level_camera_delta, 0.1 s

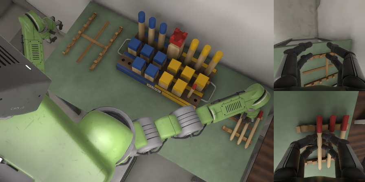R 476 1176 259, 16 98 -9, 85 -18 -49, 8, tips 18 -11 146, 18 13 146, -18 12 146, -18 -11 146. L -425 1096 672, 3 91 41, 51 -37 78, 38, tips 18 27 147, 18 -27 147, -18 -27 147, -18 27 146. Base. Camera 1199, -1 95 31, 100 2 0

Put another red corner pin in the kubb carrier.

R500486500500500500492t500522487i500469482m500469482r500531482 L500500500500500500499t500500500i500500500m500500500 B500500500
